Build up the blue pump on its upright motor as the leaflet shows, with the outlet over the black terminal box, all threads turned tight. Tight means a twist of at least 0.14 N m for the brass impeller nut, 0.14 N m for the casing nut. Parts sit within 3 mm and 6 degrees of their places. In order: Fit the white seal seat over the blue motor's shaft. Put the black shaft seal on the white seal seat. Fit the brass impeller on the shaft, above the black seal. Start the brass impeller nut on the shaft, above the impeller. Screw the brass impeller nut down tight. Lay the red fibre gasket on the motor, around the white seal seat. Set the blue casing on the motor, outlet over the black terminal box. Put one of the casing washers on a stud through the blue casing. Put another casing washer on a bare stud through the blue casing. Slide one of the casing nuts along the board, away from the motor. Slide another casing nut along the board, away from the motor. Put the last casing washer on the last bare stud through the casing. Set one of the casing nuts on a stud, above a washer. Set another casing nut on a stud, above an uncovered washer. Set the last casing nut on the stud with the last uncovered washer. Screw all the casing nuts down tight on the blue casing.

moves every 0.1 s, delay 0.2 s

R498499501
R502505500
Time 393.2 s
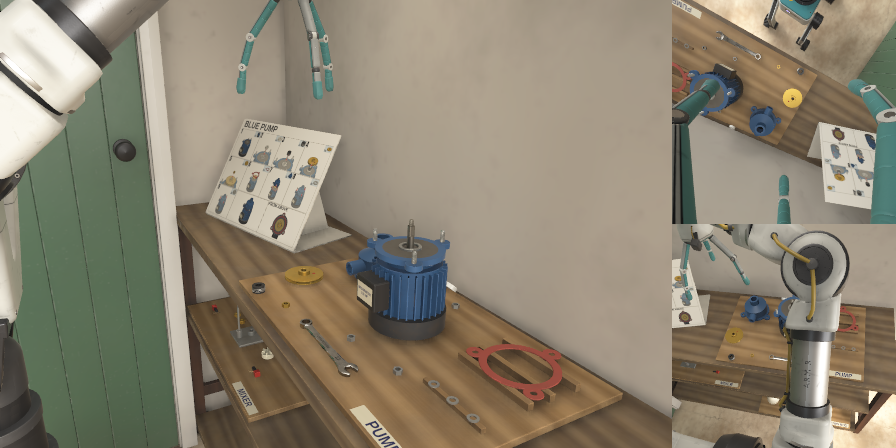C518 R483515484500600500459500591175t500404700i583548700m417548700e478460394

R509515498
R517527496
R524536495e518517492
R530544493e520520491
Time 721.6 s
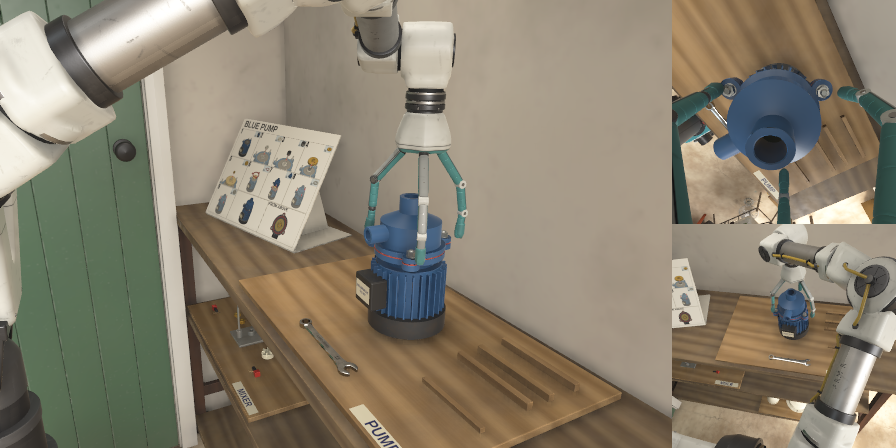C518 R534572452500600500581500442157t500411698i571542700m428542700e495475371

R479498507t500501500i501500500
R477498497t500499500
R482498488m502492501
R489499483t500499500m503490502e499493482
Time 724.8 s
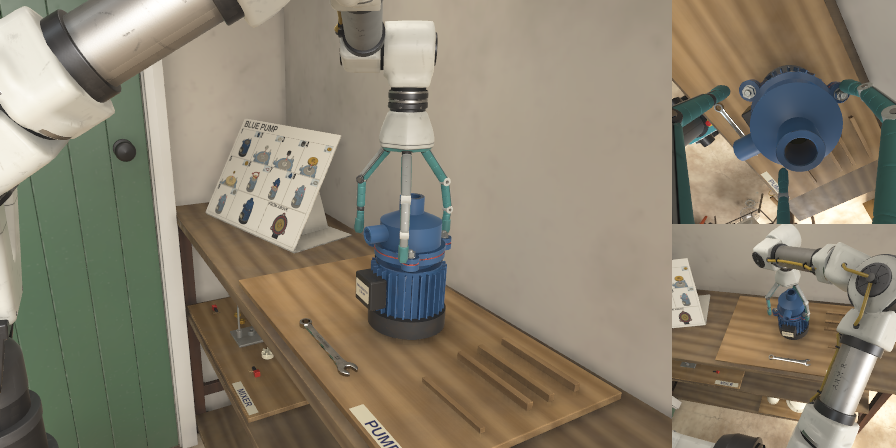C518 R528572452500600500581500442156t500417699i579538699m428540700e494472370

R514499513i497500500
R507499520i500499500
R498499521t500507502i501500500
R487499517t500506502
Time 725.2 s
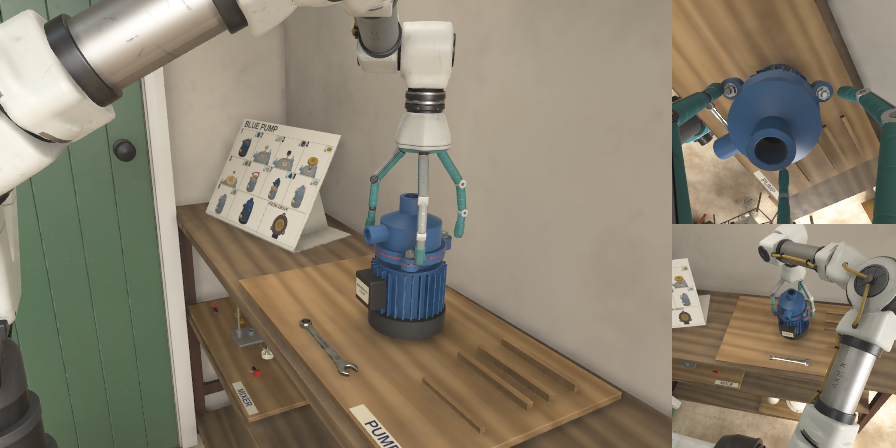C518 R534572452500600500581500442156t500411698i570541700m428541700e495475372

R479498507t500501500
R477498498e496491494
R482499488t500499499m500493500
R488498482t500499500m498488501
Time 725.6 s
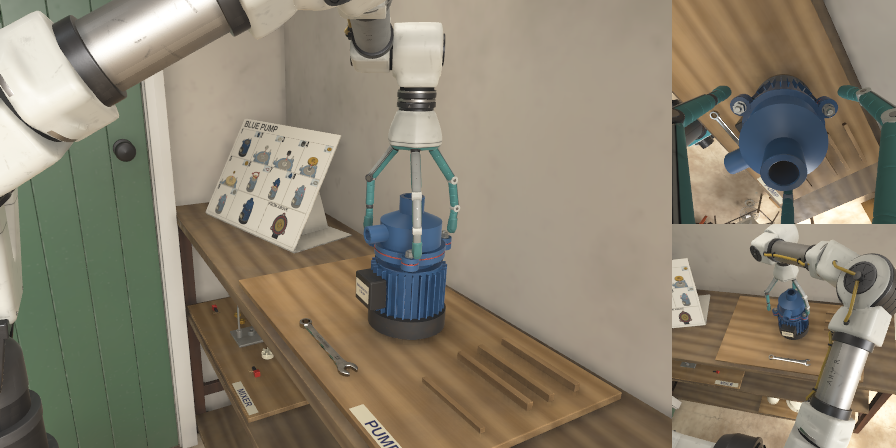C518 R531572457501600499581499442154t500418700i571541700m430551699e495475376

R501498481
R512499484m500499500
R518500492m500501500
R519500501i491503502m500502500
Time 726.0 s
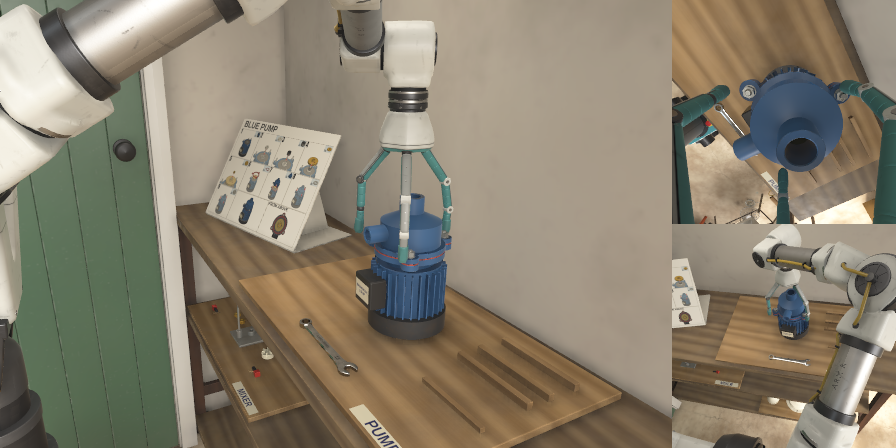C518 R528572452501600500581500442156t500417700i578539698m428540700e494472370

R514498513i497500500
R507499519i500499500
R497498513t500507502e498500512
R487500502t500506501i501500500
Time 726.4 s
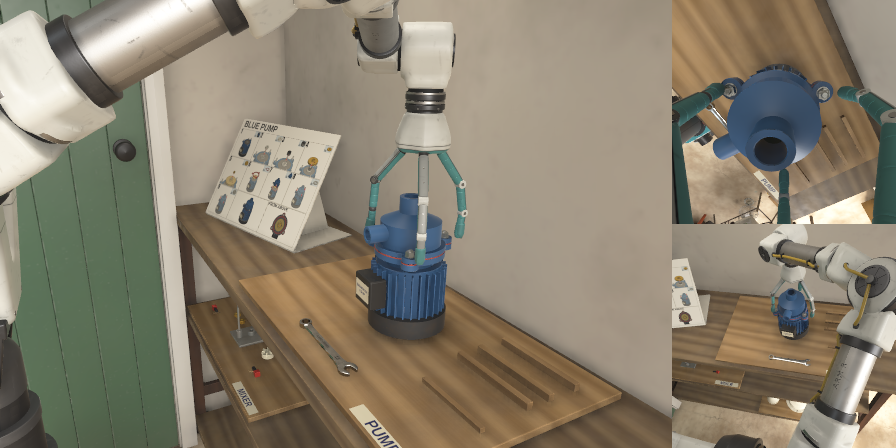C518 R534572452500600500581500442157t500411698i570542700m428542700e496475371

R485498496
hold
Rt500499500
hold
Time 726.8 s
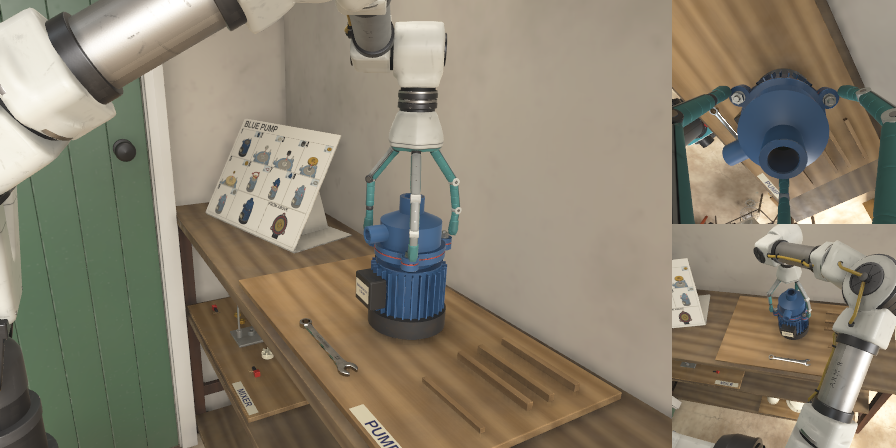C518 R531572454500600500581500441152t500419700i571541700m428542700e495474373

hold
R502498502500501500500t500499500
R504498504500503500500
R502499510
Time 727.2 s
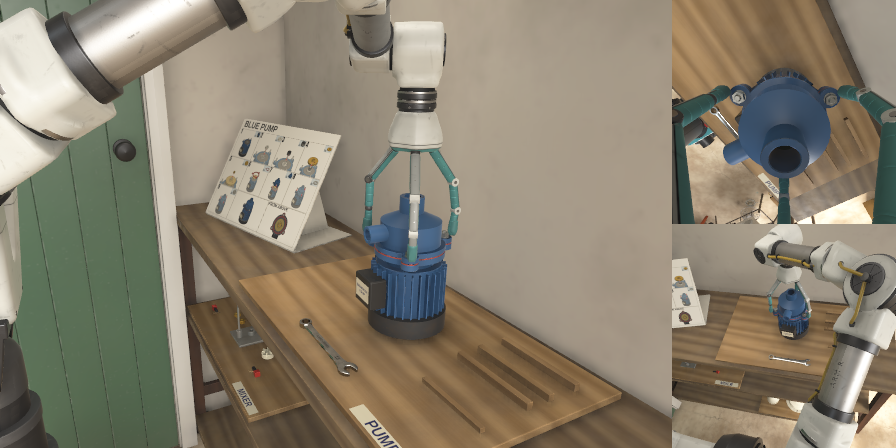C518 R531572454500600500581500441153t500418700i571541700m428542700e495474373

R496499514
R488499509
R483498500m503496501
R484498490m506492502
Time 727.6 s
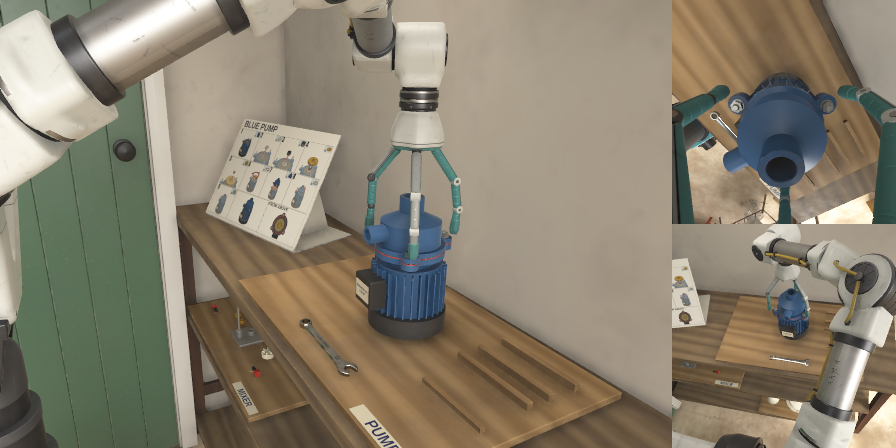C518 R532572457500600499579500439157t500417700i571541700m424547698e495475376

R490498483m507493502e499494481
R502499481m501499500e501498483
R511499483m499501500e503502488
R517499491i493503501e504507497
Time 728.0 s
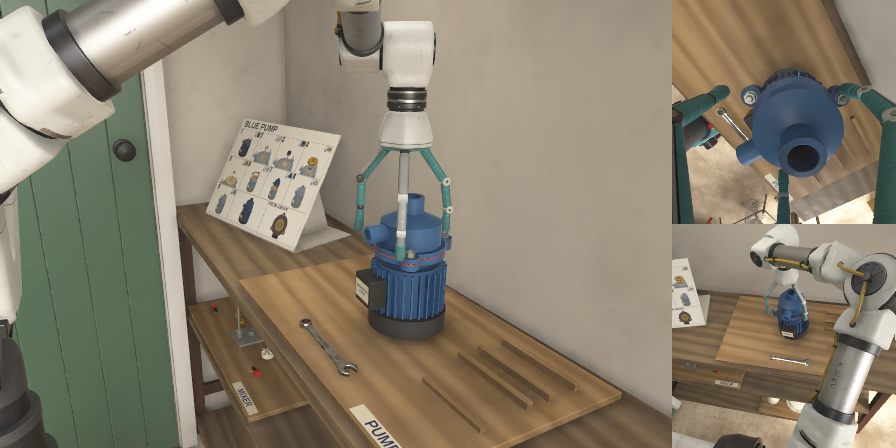C518 R527572453500600500580500439154t500417700i576540699m430540700e494472372

R519500500i491502502e505511506
R515499513i498500501e504512515
R508498520i501499500e502509520
R498498521t500508502e499504519
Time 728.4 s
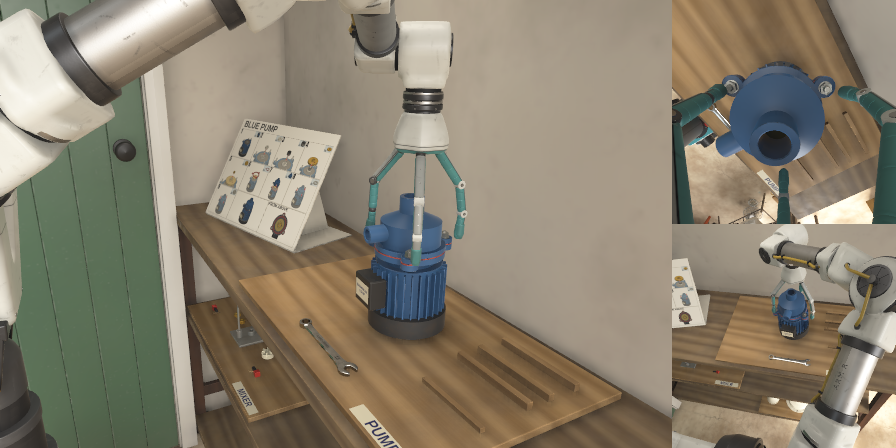C518 R533572451500600500580500440156t500412698i570542700m428541700e495474370

R487499517t500507501e498501513
R479498508t500501500e497496502
R477498498e497493493
R481498489t500498500m500493501e498492485
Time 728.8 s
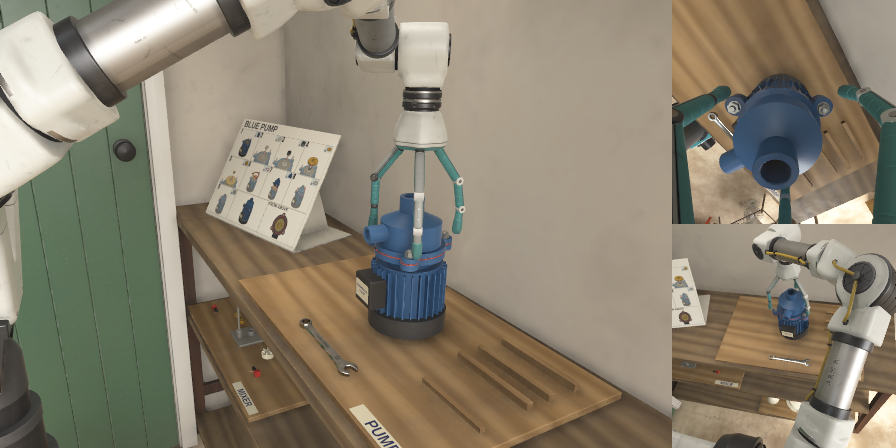C518 R532572457500600499579500439154t500419700i572541700m428547699e495475376

R487499483m501491501e500495481
R501498482m501496500e502499483
R511500484i498501500m499499500e504504488
R518499491i493503501e505508497
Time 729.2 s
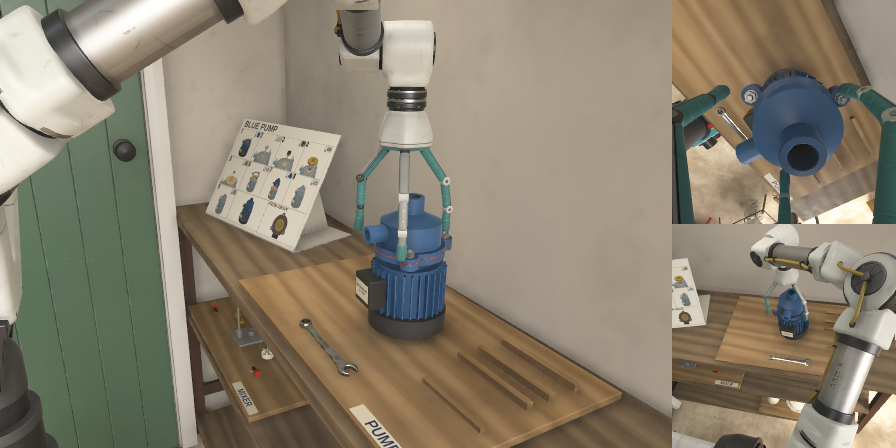C518 R527571453501600500580500440155t500417700i576540699m430542700e494472372

R519500500i491503502e506512506
R515499512i498500501e504511516
R508499520e502510519
R498498521t500507502e499504519
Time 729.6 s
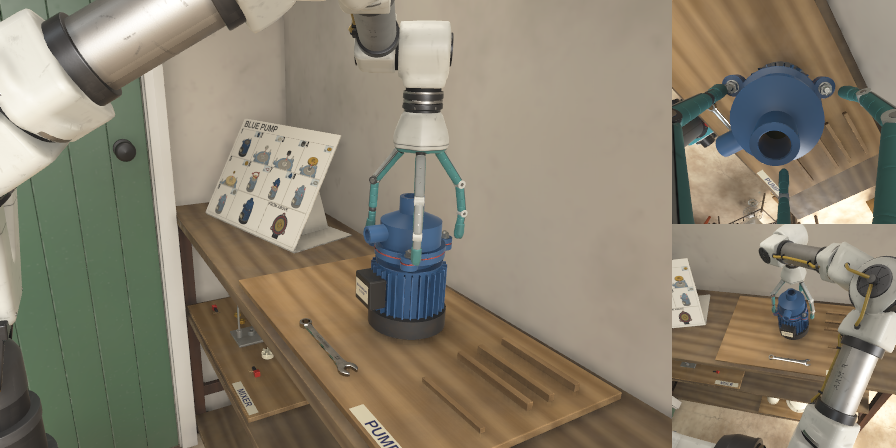C518 R533572451500600500580500440156t500412699i570542700m428541700e495474370

R487499517t500506501i501499499e498501512
R479498508t500501500e496494502
R477498498e497493492
R482498489m502492501e498492486
